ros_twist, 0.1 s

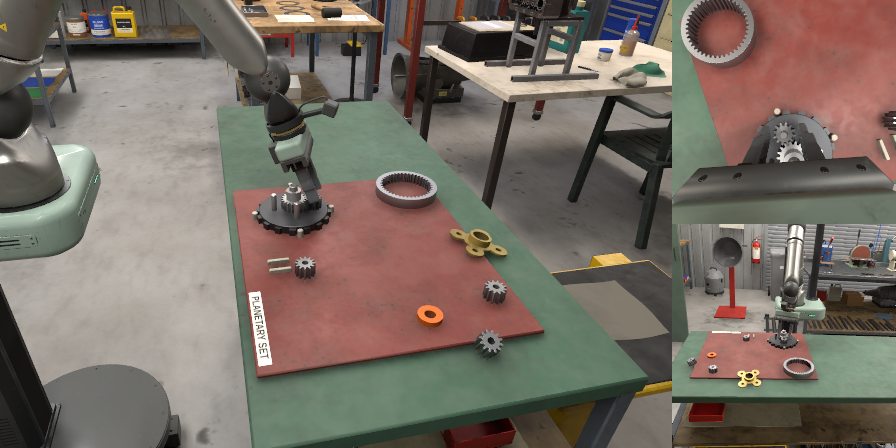R 570 -100 63, 35 -10 -93, -27 -96 0, 39. Camera 401 -926 525, 21 82 -54, 97 -23 4

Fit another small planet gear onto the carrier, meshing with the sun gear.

twist: {linear: {x: 0.094, y: -0.124, z: 0.135}, angular: {x: 0.00, y: 0.00, z: 0.00}}
gripper: {position: 0.039}
